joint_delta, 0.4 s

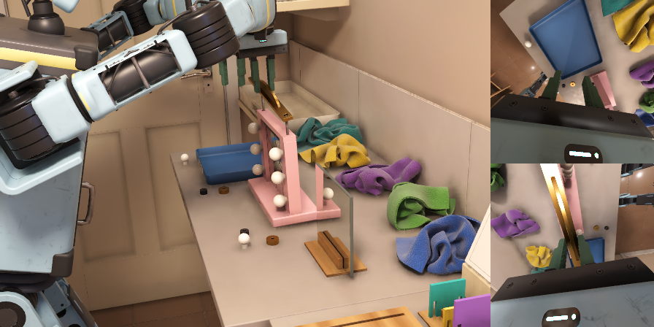R joints 125 0 -92 64 -72 97 -26, 504 38 284, 2 0 -100, -100 -1 -2, 22. L joints 130 50 -102 98 -73 95 -83, 478 284 252, 0 0 -100, 76 -64 0, 41. Torso joints 487. Base. Camera 186 -1296 586, 18 92 -33, 97 -21 -6

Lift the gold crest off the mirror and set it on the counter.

R497600497790511437694478 L502500501501501501502500 T499 B500500500
